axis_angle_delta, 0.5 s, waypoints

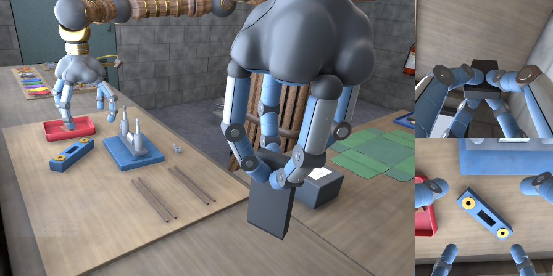R 766 -18 1011, -2 0 -100, 76 66 -1, 134, tips 0 -77 179, 78 0 179, 0 77 179, -75 0 179. L 745 682 1192, 0 0 -100, -88 47 0, 17, tips 0 18 178, 17 3 177, -4 -18 178, -19 -4 177. Base. Camera 990 857 1362, -56 -70 -44, -80 60 7

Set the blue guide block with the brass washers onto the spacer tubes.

right position: 5.4 0.1 -7.4; rotation: 0.12 -0.99 -0.05 1.1; gripper: 18.9; thumb: 0.0 -2.7 0.0; index: 2.7 0.0 0.0; middle: 0.0 2.7 0.0; ring: -2.9 0.0 0.0
left position: -0.1 -0.1 0.3; rotation: 0.58 -0.47 0.67 0.8; gripper: 0.2; thumb: -0.3 -1.6 -1.0; index: -1.5 -1.4 -0.9; middle: 1.5 2.0 -1.2; ring: 1.7 1.5 -1.0
base: 0.0 0.0 0.0
